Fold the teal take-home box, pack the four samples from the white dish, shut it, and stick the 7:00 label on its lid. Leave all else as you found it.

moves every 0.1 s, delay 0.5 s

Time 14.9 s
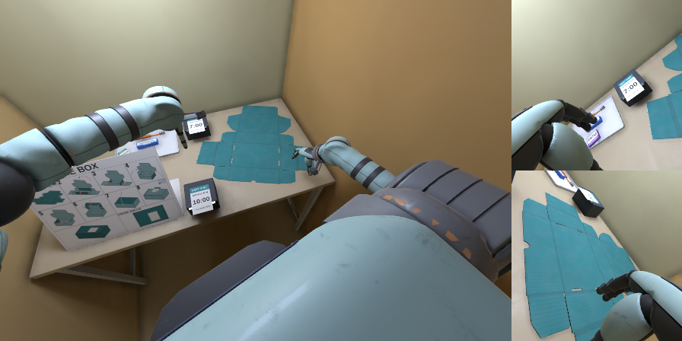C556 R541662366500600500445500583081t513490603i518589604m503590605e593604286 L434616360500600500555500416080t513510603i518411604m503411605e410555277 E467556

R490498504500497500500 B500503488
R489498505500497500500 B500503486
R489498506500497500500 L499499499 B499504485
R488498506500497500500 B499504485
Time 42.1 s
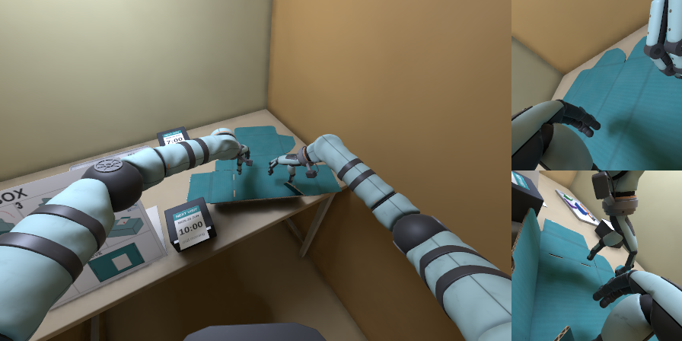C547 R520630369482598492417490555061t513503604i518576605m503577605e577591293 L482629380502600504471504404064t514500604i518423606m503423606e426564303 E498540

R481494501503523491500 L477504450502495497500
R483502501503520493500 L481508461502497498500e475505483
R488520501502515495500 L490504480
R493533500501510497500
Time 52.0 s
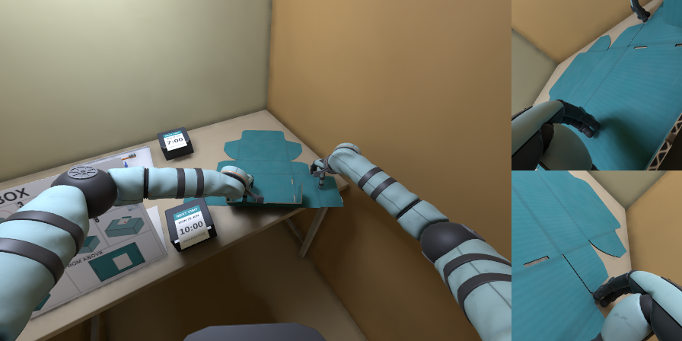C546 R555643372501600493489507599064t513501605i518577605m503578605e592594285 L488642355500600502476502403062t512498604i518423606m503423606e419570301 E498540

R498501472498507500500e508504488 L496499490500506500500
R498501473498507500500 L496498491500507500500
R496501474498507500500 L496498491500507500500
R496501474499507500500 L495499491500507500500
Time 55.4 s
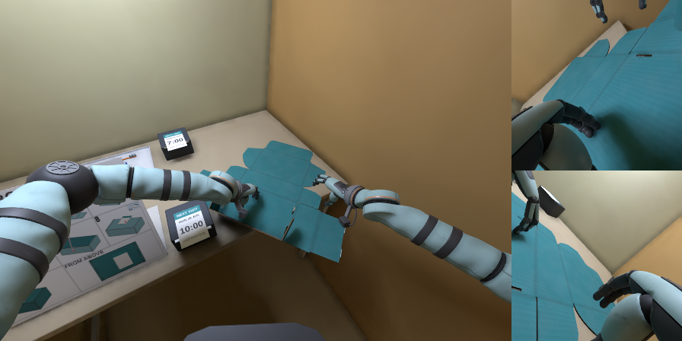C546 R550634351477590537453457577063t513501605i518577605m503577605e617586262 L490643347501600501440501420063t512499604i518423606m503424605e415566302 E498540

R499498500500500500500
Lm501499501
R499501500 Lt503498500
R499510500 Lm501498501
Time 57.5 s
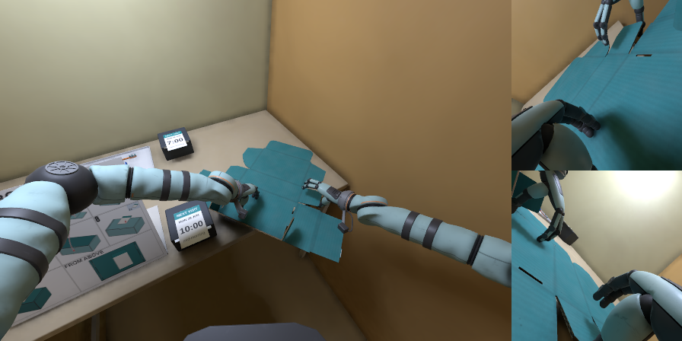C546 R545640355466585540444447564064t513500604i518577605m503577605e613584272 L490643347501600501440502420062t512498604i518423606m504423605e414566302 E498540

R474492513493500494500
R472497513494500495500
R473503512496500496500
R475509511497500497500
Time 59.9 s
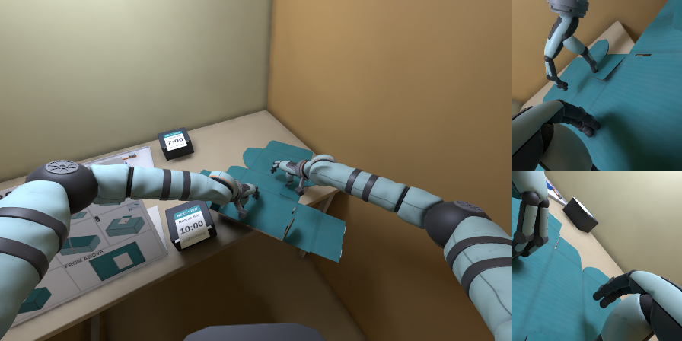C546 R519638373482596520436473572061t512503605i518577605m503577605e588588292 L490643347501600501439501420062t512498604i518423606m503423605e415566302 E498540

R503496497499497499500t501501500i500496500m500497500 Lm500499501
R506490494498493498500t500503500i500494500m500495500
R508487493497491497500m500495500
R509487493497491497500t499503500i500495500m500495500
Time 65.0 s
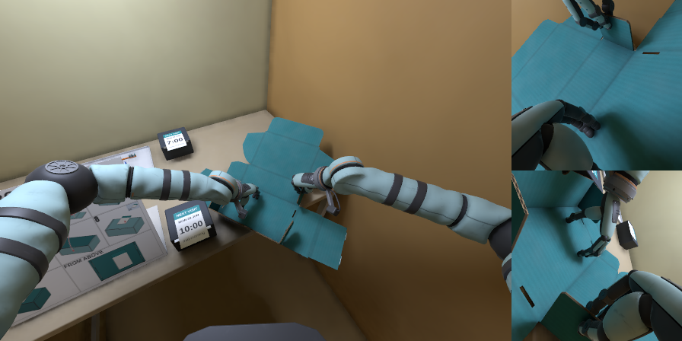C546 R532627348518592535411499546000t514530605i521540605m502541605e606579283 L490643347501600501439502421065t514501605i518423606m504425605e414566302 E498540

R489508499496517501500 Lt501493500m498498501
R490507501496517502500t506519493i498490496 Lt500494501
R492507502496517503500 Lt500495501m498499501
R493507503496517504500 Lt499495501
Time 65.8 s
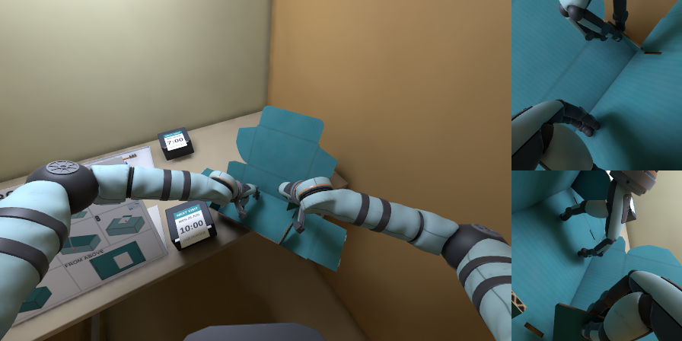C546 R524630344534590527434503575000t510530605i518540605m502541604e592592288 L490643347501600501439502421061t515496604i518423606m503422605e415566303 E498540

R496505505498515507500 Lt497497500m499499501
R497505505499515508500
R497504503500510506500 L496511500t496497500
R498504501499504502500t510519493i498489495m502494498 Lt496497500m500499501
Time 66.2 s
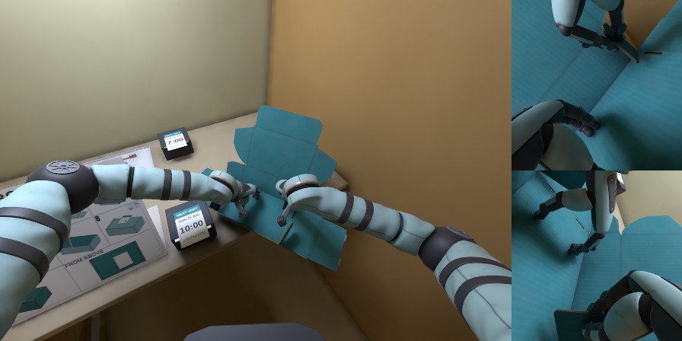C546 R522631345531594515455500589000t510530604i518540605m502541605e585597288 L490643347501600501440501420061t515496605i518423606m503422605e415566303 E498540

Lt495497500
R498503500
R498503499t511521491 Lt495498500m500500501
R498504495500499500500t511530484i498482490m500491494 Lt494498500
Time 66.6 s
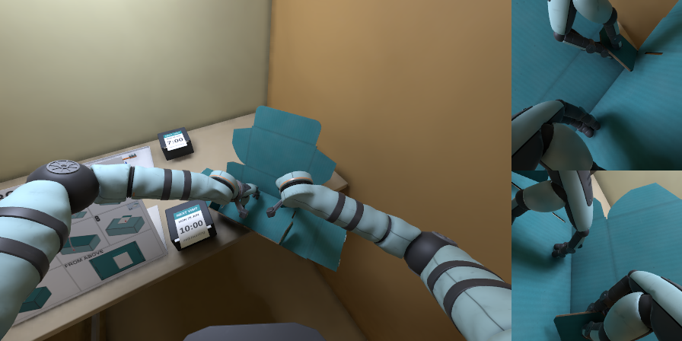C546 R520632347523597509476497597000t509530604i518541605m502541605e581600287 L490643347501600501440501420061t515497605i518423606m503423605e415566303 E498540

R498505489499498500500t512534480i498478487m500489493
R498506485499492500500e512500494 Lt493498500
R499507484499486499500m500488493e519495493
R500508486498484499500e519494493
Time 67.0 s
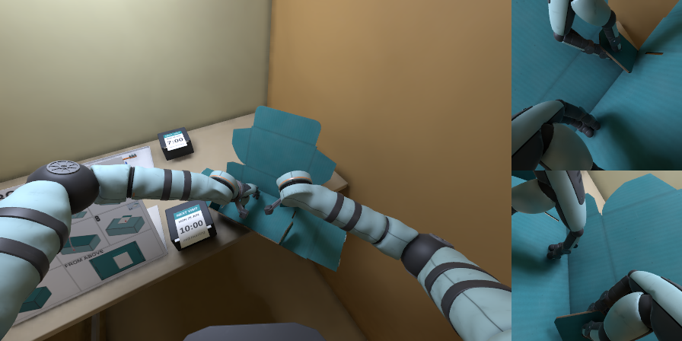C546 R520632347522597508477497597000t510531604i517541605m504542606e581600287 L490643347501600501440501420061t515497605i518423606m503423605e415566303 E498540

R500508489498485500500e517495494 Lt492498500
R500508491498488500500e513496495
R500507494498491499500e509497496
R500506496e505499497 Lt491498500
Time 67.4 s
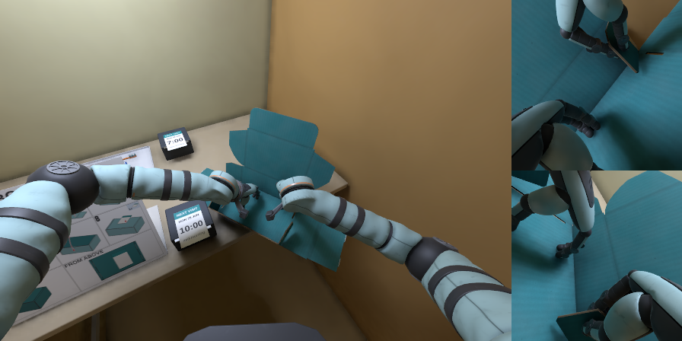C546 R520633342522597511469496595000t511532604i517541605m505542605e586600285 L490643347501600501440501420061t515497605i518423606m503423605e415566302 E498540

Re502500498 Lm501499500
Rt512533480m500489494 Lt491499499
hold
Lt490499499
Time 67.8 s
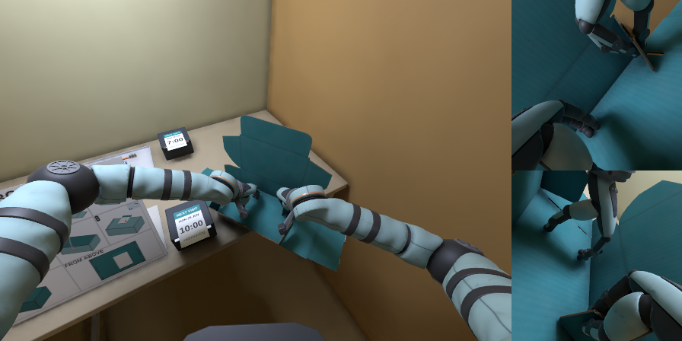C546 R520635338520597514451497587000t511532604i517541605m505542605e592598283 L490643347501600501440501420061t514497605i518423606m503423605e415566303 E498540

hold
hold
R500506499 L496508499501504500500t489499499
R500508499 L498504499501508500500m501499501
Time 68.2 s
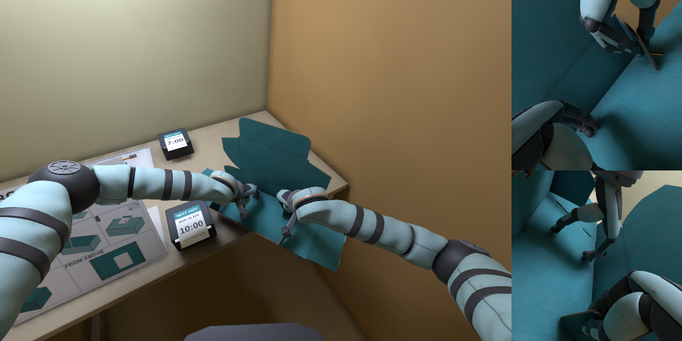C546 R521636338520597515449497586000t511532604i517541605m503542605e592598283 L491643347501600500440501420061t514497605i518423606m503423605e415566303 E498540

R500509499 L499502502501507499500i500501500
R500510499 L500499506
Rt506532482i498479488 L502499511t499500500m501499501
R501510499499499500500 L504500514t506501501m500499501
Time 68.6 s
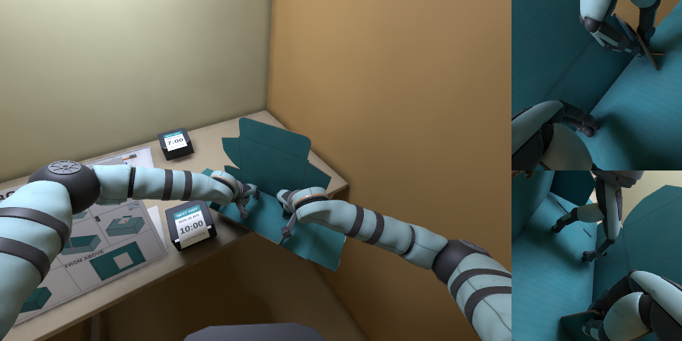C546 R521636338519597515449497586000t511532604i517541605m502542605e592598283 L490643347500600500439501421062t513497604i518423605m503423605e415566303 E498540

R504510505499497500500 L505500513500498500500t508501501m499500500
R508509512498495500500 L505500511500495500500t507501501
R512510517498494499500 L505500511500493500500t504500500
R514510519499493499500 L506500511500493500500
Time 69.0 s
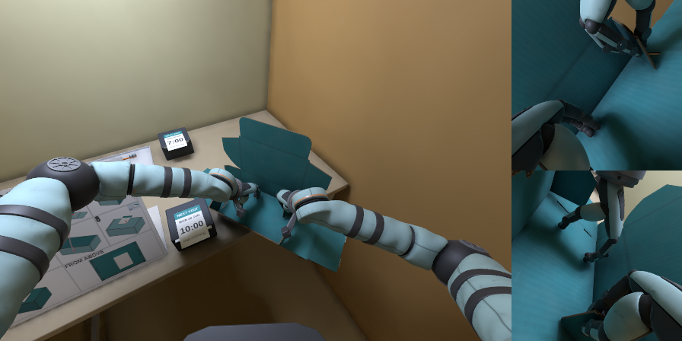C546 R521636338520597515449497586000t511532604i517540605m503541604e592598282 L491643350501600501434502425061t504497604i518424605m504423606e417564303 E498540

R514509519499493499500 L507500511500493500500
R514510519499493500500 L507500510500493500500
R513510519499493500500 L507500510501493500500
R513509519499493499500 L507500510501493500500
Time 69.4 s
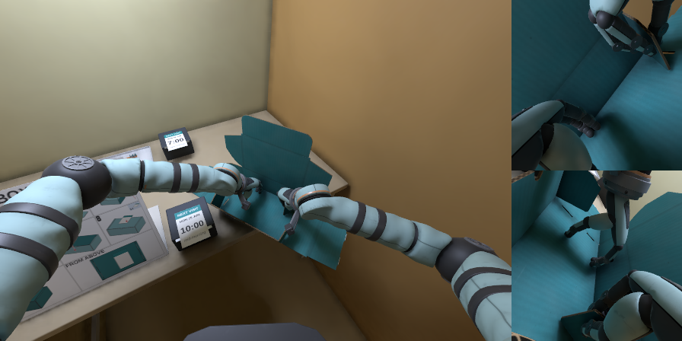C546 R523636342518597516443497582000t511531604i517540605m503540604e595595284 L494643355501600501439502421062t512498605i518424605m503423606e422565304 E498540

R513509519499493499500 L506500510500493500500
R513510519498493500500 L507500510500493500500
R513510518498493500500 L507500510500493501500
R513510518499493499500 L507500510500493500500
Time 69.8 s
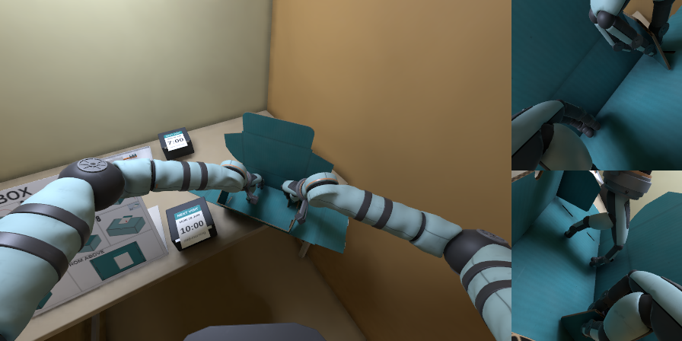C546 R527636350517597518435497576000t511531604i517540605m503540604e597590285 L496643360501600502448502415062t512498604i518424605m503423606e427567305 E498540

R512510519499493499500 L507500510500493500500
R512510519499493500500 L506500510500493500500
R509510513 L504500507
hold
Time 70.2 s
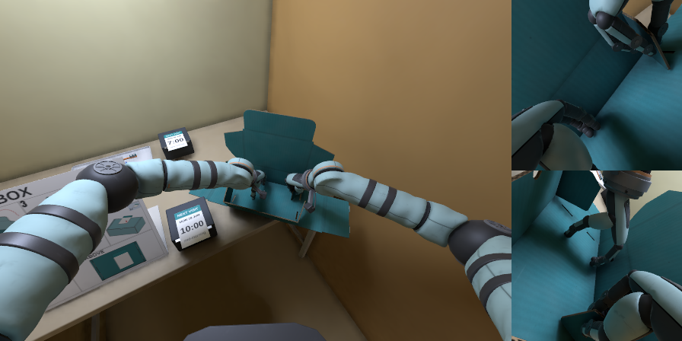C546 R530636357515597519427497568000t511531604i517540605m503540604e598586288 L499643364501600501458502409062t513498604i518424605m503423606e433568305 E498540

hold
hold
L500500501500499500500
hold
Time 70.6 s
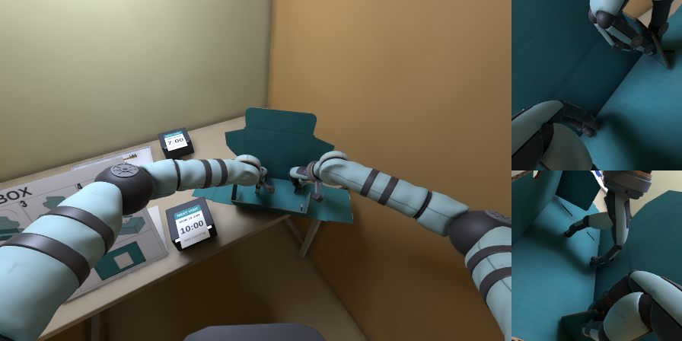C546 R533636364513597521421497561000t511531604i517540605m503540604e597583290 L501643368501600501466502406062t513498604i518424605m503423606e438570305 E498540

R504511501 L500501500e503497500
Re496498500 Le505496498
Re493495498 L500502500e508497494
Re491495496 Le511497491
Re489494496 Le513497489
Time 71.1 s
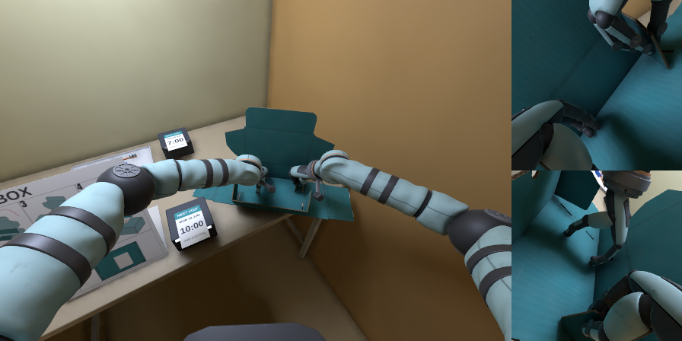C546 R533636364513597521421497561000t511531604i517540605m503540604e597583290 L501643368501600502467502406062t513498604i518424605m503423606e439570305 E498540

Re489493496 L501501500e514497489
Re489494496 Le514497489
R503510500e490495497 L500500501e513498490
Re492497497 Le509498492
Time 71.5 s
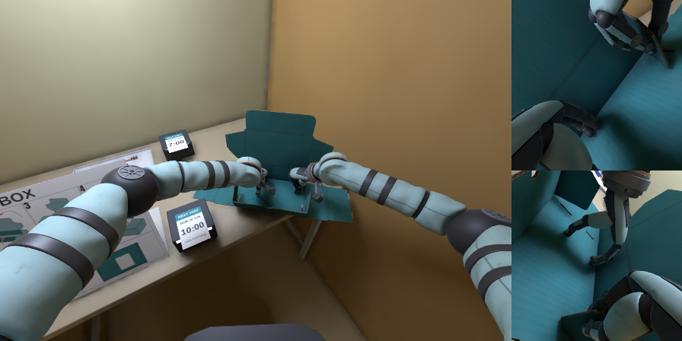C545 R533640366513597521421497561000t511531604i517540605m503540604e595583291 L501646369501600502467502406062t513498604i518424605m503423605e442571304 E498540

hold
L500500500
hold
hold
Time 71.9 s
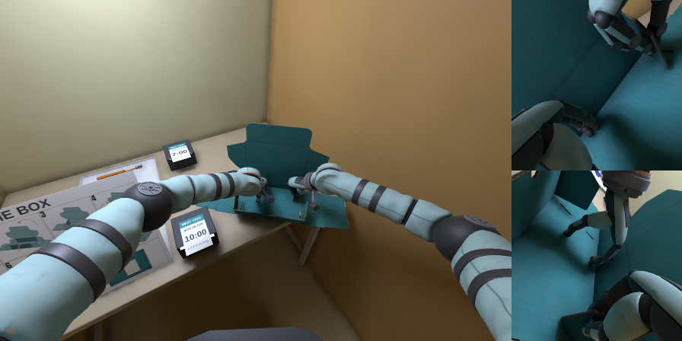C544 R533648370513597521421497561000t511531604i517540605m503540604e592587293 L501655373501600502467502406062t513498604i518424605m503423606e447578303 E498540

hold
R502509501499499499500 L498500501
R499509501 L495500501 B500498498
R494510502 L491500501t500501500m500501499 B500495496
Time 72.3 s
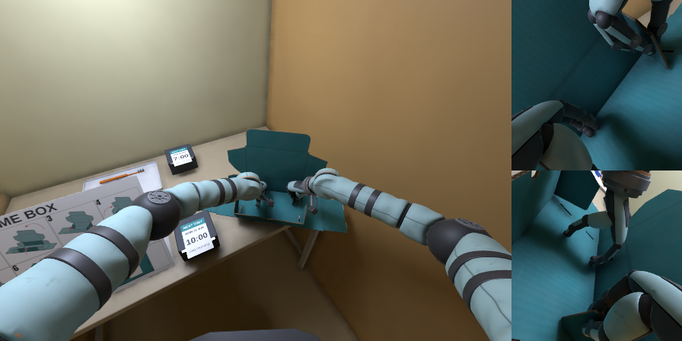C543 R533650370513597521421497561000t511531604i517540605m503540604e591588294 L501657374501600502467502406061t512497604i518424605m503423606e448579304 E498540

R490510502499499500500 L487500501500499500500 B499493494
R487509503499498500500 L484500501500498500500 B499492492
R483509503498498500500 L480500501500498500500m500499500 B499490490
R480510503498498499500 L477500501500498500500 B499489488
R477509503499497499500 L474500500500497500500 B499487487
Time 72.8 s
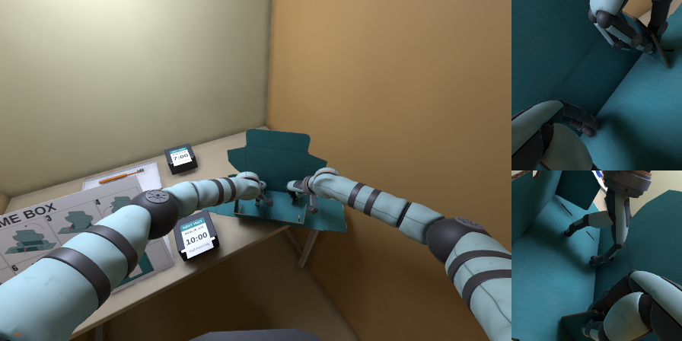C543 R532650371513597521420497561000t511531604i517540605m503540604e590589295 L500657374501600502467502406061t513498604i518424605m503423605e447579304 E498540

R475509503499497500500 L472500500500497500500t499501501 B499486486
R474510503499497500500 L471500500500497501500e477494500 B499485486
R474510503499497499500 L470500500500497500500e477494499 B499485485
R473509503499497499500 L469500500501497500500t500502500e475496497 B499485485
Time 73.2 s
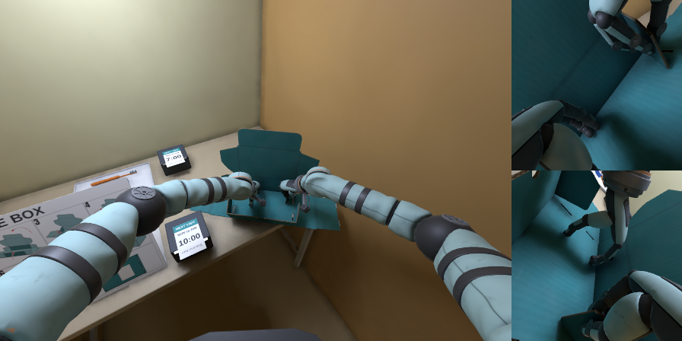C543 R524650372512597521419497559000t511531604i517540605m503540604e584589297 L492657374501600502469502405061t513498604i518424605m503424605e439578305 E498540

R473509502499497500500 L469500499500497500500e475497497 B498485485
R474509502499497500500 L469501498500497500500t501501499m500500501e476497496 B498484485
R475509501499497499500 L471500498500497500500 B499485485
R478510501499498499500 L474500498 B499487486
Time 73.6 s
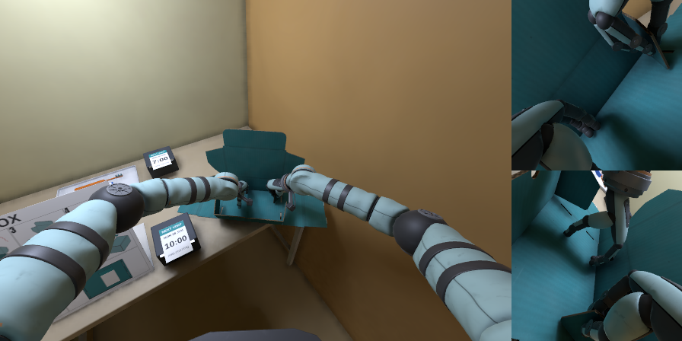C543 R512650373511597522416498555000t511531604i517540605m503540604e574590301 L480657374500600502474502404062t512498605i518424605m503423605e428576306 E498540

R480510501499498499500 L476500498500498500500 B499488488
R483509500499498499500 L478500498500497500500 B499489489
R487509500499498500500 L482500499 B499490491
R491510500 L486500499500499500500m500499499 B499492493
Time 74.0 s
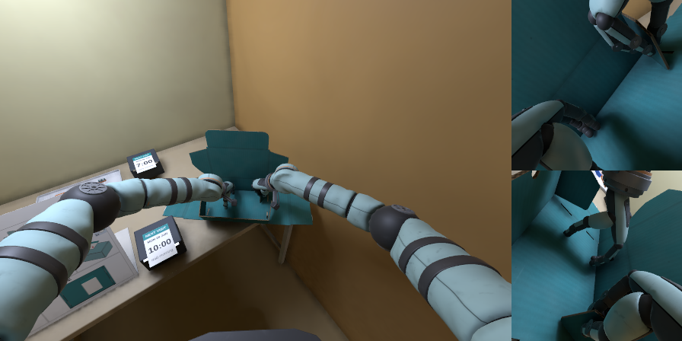C543 R498650374510597522414497551000t511531604i517540605m503541604e563590303 L466657373501600502478502402062t512498605i518424605m503423605e418574304 E498540

R495510500499499499500 L491500499500499500500t500499500 B500495494
R499509500 L495500500 B500497496
R502509500 L498500500
Lt501498500
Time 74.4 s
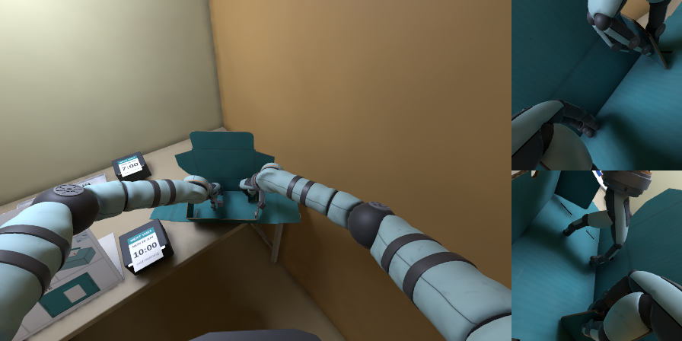C543 R488650374510597523412498548000t511531604i517540605m503541604e553589304 L456657372501600502481502402063t513499604i518424605m503424606e410574301 E498540

hold
L500500501
hold
Lt500498500
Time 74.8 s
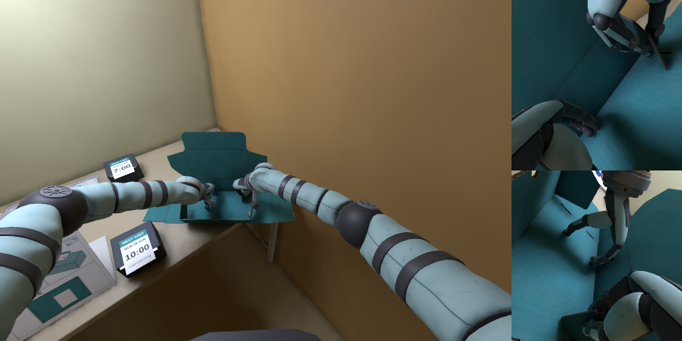C543 R483650374509597523412498547000t511531604i517540605m503541604e549588304 L452657371501600502482502402063t512499604i518424605m503423605e407573300 E498540

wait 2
R501496500500500500500 Le498506497
Lt499498501e495517491
R500500499 L501499499e494527486
Le496532484
Le500533484
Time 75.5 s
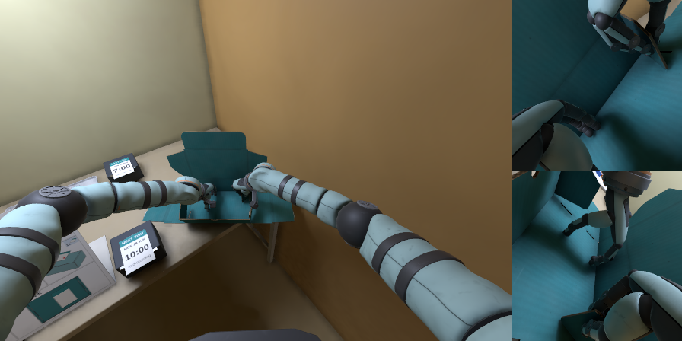C543 R483650374509597523412498547000t511531604i517540605m503541604e549588304 L451657371501600502482502402062t513498604i518424605m503423605e407573300 E498540

Le504533484
Lt501499500e509533483
Le513533484
Lt501500500e516531484
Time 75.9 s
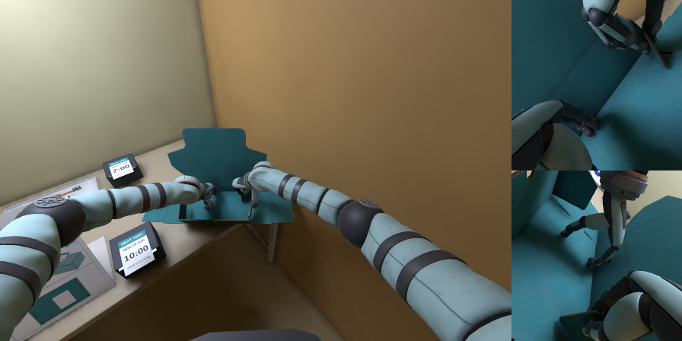C544 R483649373509597523412497547000t511531604i517540605m502541605e550588303 L452657370501600501482501402062t512498605i518424605m503423605e404583294 E498540

Rm502489493 Lt500501500e520529485
L501500500e524527486
Le528524487
Le526519489
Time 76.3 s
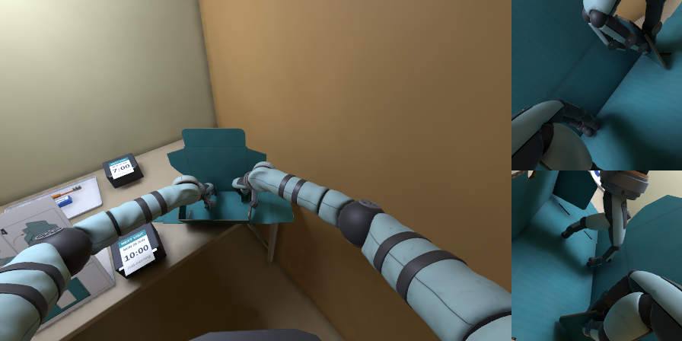C544 R483649373509597524412497547000t510531604i517540605m502541605e550588303 L452657371501600501482502402061t513497605i518424605m503423605e407597286 E498540

L500500498
Lt500501499
hold
hold
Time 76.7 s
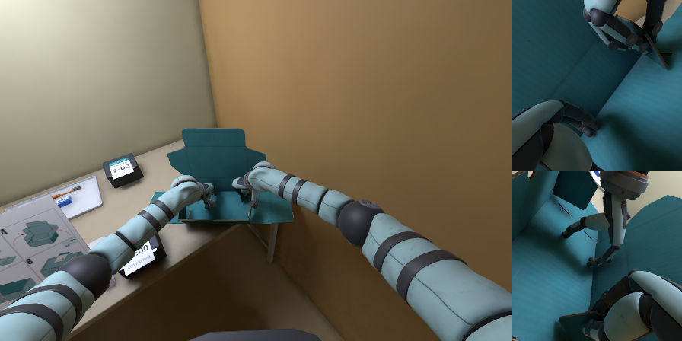C544 R483649373509597524412497547000t510531604i517540605m503541605e550588303 L452657371501600501482502402062t513497605i518424605m503423605e417608280 E498540

L501497498t499500500m500501501
L500484494t499493500i500505500m500506500
L499468490t500488500i500511500m500512500
L493457491500497499500i500511500m500512500
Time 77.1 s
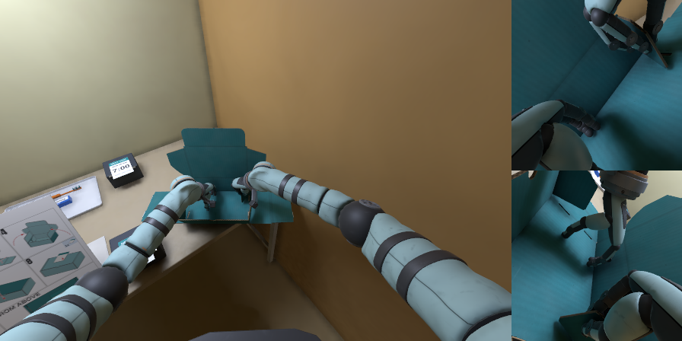C544 R483649373509597524412497547000t510531604i517540605m503541605e550588303 L451657371501600501482502402061t513497604i518424605m503423605e420611278 E498540

L484453495499494497500t500495500i500504500m500505500
L472459503497489491500t500501500i500501500
L463470510495484485500t500494499i500505499m500502499
L460481511495482481500t500499500i500503500m500502500
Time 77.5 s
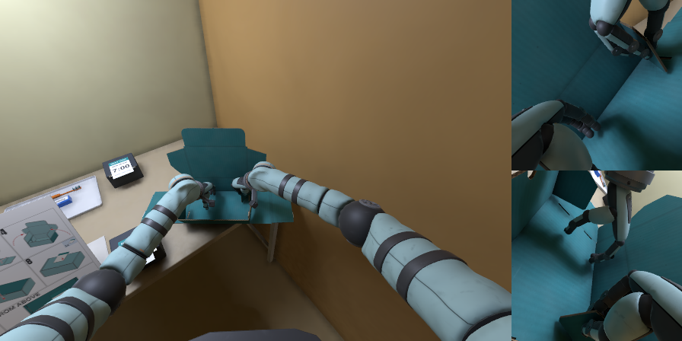C544 R483649373509597523412497547000t511531604i517540605m503541604e550588303 L451650368501600502482502402050t513492604i518429606m503429605e418612276 E498540

L461489510496482479500t500495500i500504500m500502500
L466496506498482478500t501487498i500509498m500505499
L470502501500482478500t500501500i500499500m500501500e496505491
L472506497501482479500m500499501
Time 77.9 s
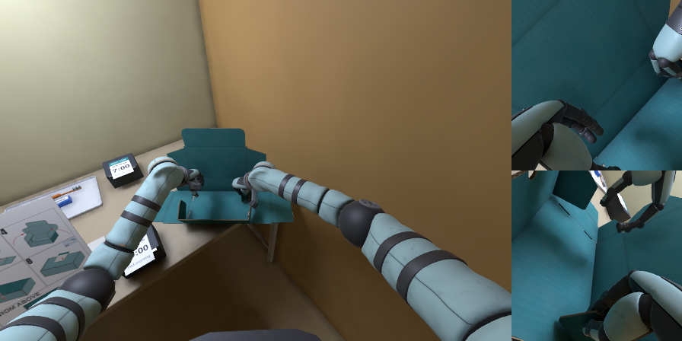C544 R483649373509597524412497547000t511531604i517540605m503541605e550588303 L440634369514599499499499400039t513487604i518435605m503434605e412609278 E498540

L476508495501484480500t499507501m500498501
L486505496501490488500
hold
hold
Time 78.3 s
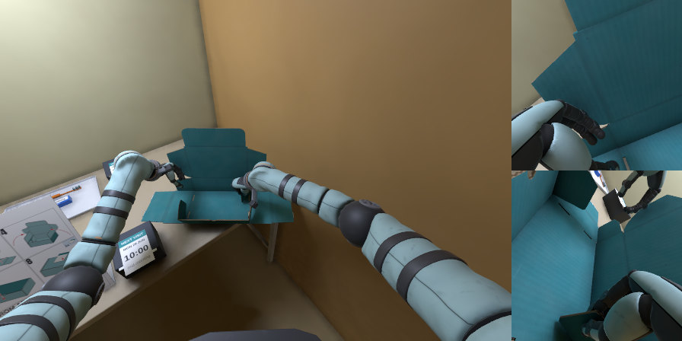C544 R483649373509597523412497547000t511531604i517540605m503541604e550588303 L425632372546589504525491403025t513478603i518442604m503438604e409608276 E498540

L502498500500500500500
hold
R502502499 L500498501
R502505499 L500499511
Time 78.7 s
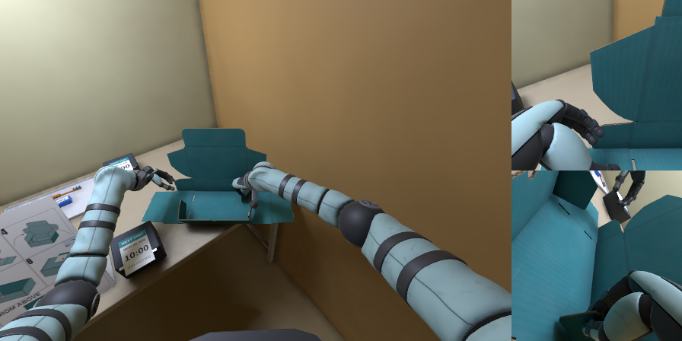C544 R483649373509597524412497547000t511531604i517540605m503541604e550588303 L419634372561578513537486408035t513485604i518436605m503437605e408611272 E498540

R502510498 L500500523
R503513499 L500502528
R503514499 L500505526
R504514499 L502513517500500501500
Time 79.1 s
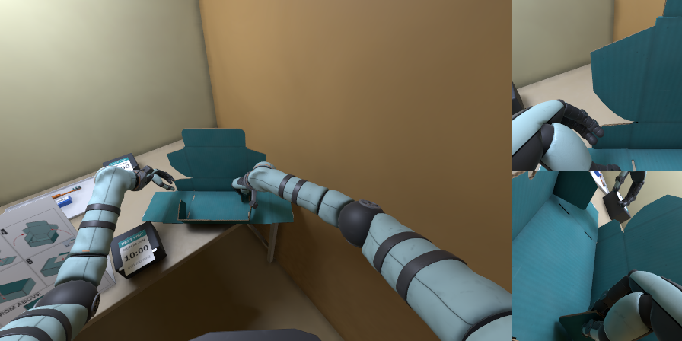C544 R483649373509597524412497547000t511531604i517540605m503541604e550588303 L419634372561578513537486408036t513485604i518436605m503437605e408611272 E498540

L503520509
L503522504
L503518500499498501500
L503510492497493502500
